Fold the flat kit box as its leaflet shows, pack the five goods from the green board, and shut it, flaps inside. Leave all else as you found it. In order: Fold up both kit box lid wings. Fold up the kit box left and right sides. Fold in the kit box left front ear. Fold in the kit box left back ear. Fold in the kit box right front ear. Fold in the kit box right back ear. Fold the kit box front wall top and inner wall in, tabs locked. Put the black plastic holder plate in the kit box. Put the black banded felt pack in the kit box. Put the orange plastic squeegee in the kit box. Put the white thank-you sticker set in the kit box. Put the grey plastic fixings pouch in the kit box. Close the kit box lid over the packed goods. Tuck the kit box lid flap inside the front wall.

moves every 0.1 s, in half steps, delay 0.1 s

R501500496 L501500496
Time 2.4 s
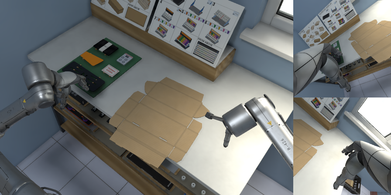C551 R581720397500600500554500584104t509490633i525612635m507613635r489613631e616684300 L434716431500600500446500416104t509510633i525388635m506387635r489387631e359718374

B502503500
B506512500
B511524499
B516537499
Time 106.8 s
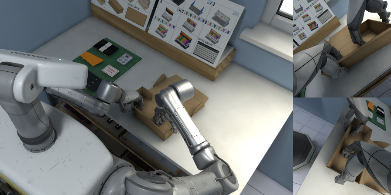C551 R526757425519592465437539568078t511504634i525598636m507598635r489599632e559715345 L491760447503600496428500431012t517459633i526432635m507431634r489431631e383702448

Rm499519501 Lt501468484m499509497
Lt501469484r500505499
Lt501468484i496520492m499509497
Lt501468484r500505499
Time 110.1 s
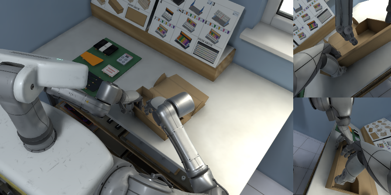C551 R513744425499600501442498581079t511503634i525598636m507599635r489599632e556725328 L491761447504600496428500431005t517457633i525437634m507435634r489436630e383702447

Lt493486495
R500498498 Lt493486495
Lt493486495
R502502500e494504499 Lt493486495
R506516503 Lt493486495
R508528503500498500500 Lt493486494
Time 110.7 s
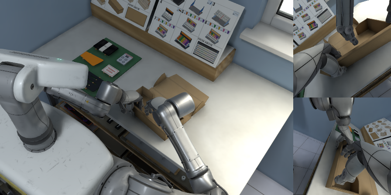C551 R514745425499600501442498581079t511503634i525598636m507599635r489599632e555725328 L491761447504600496428500431005t517457633i525437634m507435634r489436630e383702447

R504532501 Lt493486494
R500528498 Lt493486495
R501538496 Lt493487495
R503546496i500501500 Lt493487496
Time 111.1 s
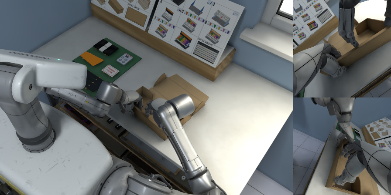C551 R514748426500600501441499581080t511502633i525597635m507599635r489599632e555725328 L491761447504600497428500431005t518456632i525436635m507435634r489435631e384702447

Rt500502501 Lt493488496
R503546494t500503501i500502500 Lt492488495i499508497
Lt493488495
Rt501504501 Lt493488495
R503542494i500503500 Lt495492497i499505498r500502499
R503532494t501505501 L502502500t499498500i500501500m500501500r500501500
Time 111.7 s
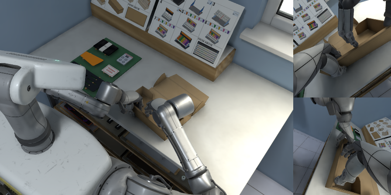C551 R514748426500600501441499581081t511501633i525597635m507599635r489599632e555725328 L491762447504600497428500431005t518456632i525435634m507434634r489435631e384703447

R505520495i500503500 L504496503t500501500i500499500m500499500r500499500
R503508494t501505501i500503500 L504492503500498500500i500499500r500499500
R503496496 L504488501t500500499i500499500m500498500r500498500
R501484496 L502486498t500499499i500498500m500498500r500498500
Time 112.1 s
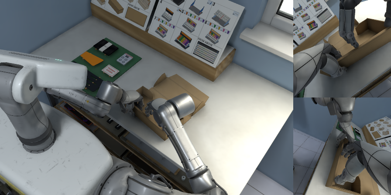C551 R515748426500600500441500581079t511504634i525600635m507599635r489599632e556725328 L491761447504600496428500430009t517459633i525434635m507434634r489434631e384702448

R498476498i500500501 L500484498t500502500i500496500m500496500r500496500
R499480496t500499500i500499500 Lt498510501i500494501m500494501r500494500
Rt500497499i500498500 Lt498511501
R500500498 Lm500498501
